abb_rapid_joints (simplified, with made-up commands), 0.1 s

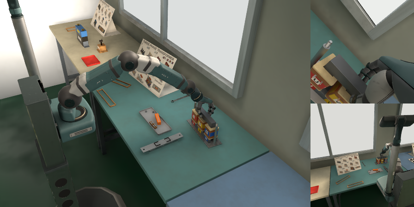R joints 18 55 72 15 -15, 746 -222 985, -1 -16 -99, 99 -12 1, 39, tips 15 20 124, 24 74 125, 6 74 126. Torso joints 726. Base. Camera -128 -1201 1994, 39 71 -59, 87 -49 -1
MoveAbsJ [18.4,54.6,72.2,14.8,-14.5], v10, fine, tool0;
g_MoveTo 39.3;
Set_thumb [15.1,19.5,124.3];
Set_index [24.1,73.8,125.1];
Set_middle [5.9,73.7,125.5];
Set_torso [725.6];
Set_base [0.0,0.0,0.0];

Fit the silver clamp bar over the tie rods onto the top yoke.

MoveAbsJ [18.8,52.7,73.7,15.1,-13.0], v80, fine, tool0;
g_MoveTo 54.2;
Set_thumb [15.1,7.5,124.3];
Set_index [24.1,85.9,125.1];
Set_middle [5.9,85.7,125.5];
